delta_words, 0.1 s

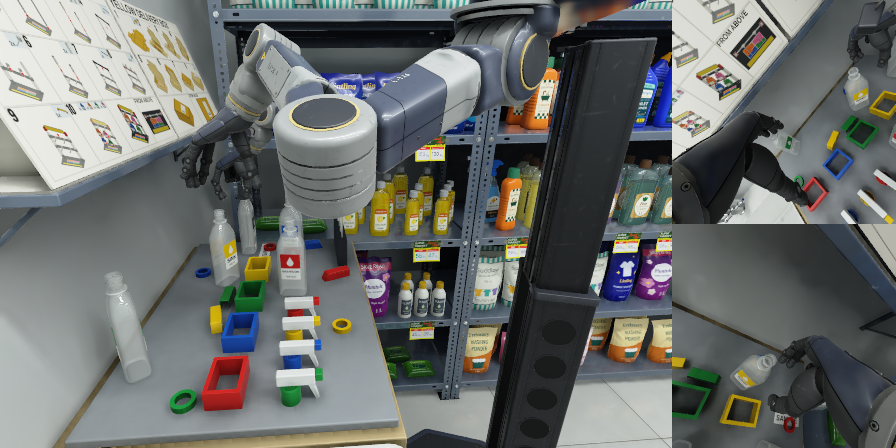R -282 278 956, 1 100 0, -99 1 15, 52, tips 15 14 124, 24 81 126, 6 81 125, -10 40 66, -21 39 59. L -202 164 653, 0 100 0, 97 0 -26, 96, tips 15 12 123, 21 -106 124, 4 -106 125, -13 -107 122, -28 -104 102. Base. Camera 563, 0 36 93, 100 1 0

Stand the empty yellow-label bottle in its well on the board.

R left 34 down 7 near 10 ccw 2 tipleft 1 close 7t500503500i500496500m500496500r500500500l500500501 L right 0 B500500500
